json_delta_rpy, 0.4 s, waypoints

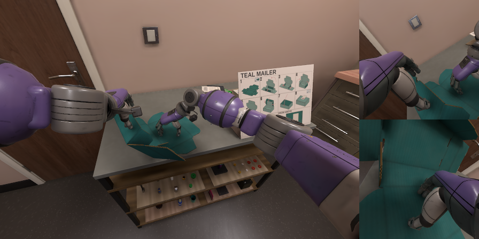R 607 -82 857, 1 1 -100, 33 94 1, 63, tips 15 8 124, 21 86 125, 4 85 125, -13 86 122. L 544 52 1046, 35 -11 -93, -93 4 -36, 70, tips 13 -5 125, 21 -90 125, 4 -90 126, -12 -92 122. Base. Head -14 40. Camera 170 -21 1312, 74 -19 -64, -25 -97 0

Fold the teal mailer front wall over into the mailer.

{"right": {"position": {"x": 0.5, "y": -0.8, "z": -10.8}, "rotation": {"roll": 0.9, "pitch": -0.2, "yaw": 0.2}, "grip": 0.50, "thumb": {"thumb_x": -4.0, "thumb_y": 7.0, "thumb_z": 0.0}, "index": {"index_x": 0.0, "index_y": -0.9, "index_z": 0.0}, "middle": {"middle_x": -0.7, "middle_y": 0.2, "middle_z": 0.7}, "ring": {"ring_x": 0.0, "ring_y": -0.1, "ring_z": 0.0}}, "left": {"position": {"x": 16.5, "y": -25.6, "z": -8.2}, "rotation": {"roll": -2.8, "pitch": 6.9, "yaw": 15.0}, "grip": 0.71, "thumb": {"thumb_x": 4.8, "thumb_y": -1.5, "thumb_z": -0.2}, "index": {"index_x": 0.0, "index_y": -0.1, "index_z": 0.0}, "middle": {"middle_x": 0.0, "middle_y": -0.1, "middle_z": 0.0}, "ring": {"ring_x": 0.0, "ring_y": 0.1, "ring_z": 0.0}}, "base": {"forward": 0.0, "left": -0.1, "turn_left": 0.0}}
